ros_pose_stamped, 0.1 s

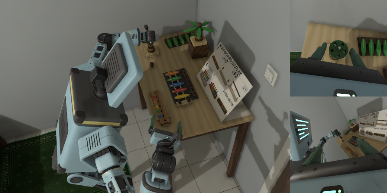R 361 -278 436, 33 94 -7, 86 -33 -39, 110. L 530 708 121, 12 71 -69, 99 -17 1, 73. Base. Camera 191 -958 1379, 9 66 -74, 96 -25 -10
right_pose: {position: {x: 0.3610, y: -0.2777, z: 0.4363}, orientation: {x: -0.668, y: -0.297, z: -0.465, w: 0.499}}
right_gripper: {position: 0.1100}
left_pose: {position: {x: 0.5301, y: 0.7076, z: 0.1205}, orientation: {x: -0.702, y: -0.595, z: -0.301, w: 0.250}}
left_gripper: {position: 0.0727}
base: {forward: 0.0000, left: 0.0000, turn_left: 0.000}

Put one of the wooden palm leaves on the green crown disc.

right_pose: {position: {x: 0.3609, y: -0.2779, z: 0.4363}, orientation: {x: -0.669, y: -0.296, z: -0.464, w: 0.499}}
left_pose: {position: {x: 0.5221, y: 0.6829, z: 0.1407}, orientation: {x: -0.700, y: -0.605, z: -0.289, w: 0.244}}
base: {forward: -0.0001, left: 0.0001, turn_left: 0.000}
